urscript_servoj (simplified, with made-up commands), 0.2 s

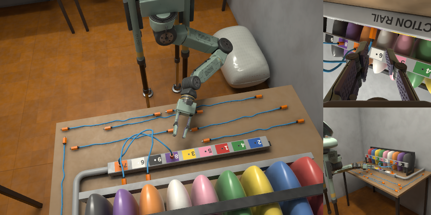R joints -94 62 101 141 -22 -36 127, 722 -17 88, 89 -40 -21, 35 91 -22, 30. Torso joints 599. Base. Camera 1200 -120 1078, -53 4 -85, 16 99 -5
servoj([-1.6369, 1.0795, 1.7702, 2.4679, -0.3913, -0.6200, 2.2101])
rq_move(192)
set_torso([0.599])
set_base([0.000, 0.000, 0.0000])

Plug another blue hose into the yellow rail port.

servoj([-1.5749, 1.2356, 1.5730, 2.4816, -0.7831, -0.7927, 2.0235])
set_torso([0.598])
set_base([0.000, 0.000, 0.0001])
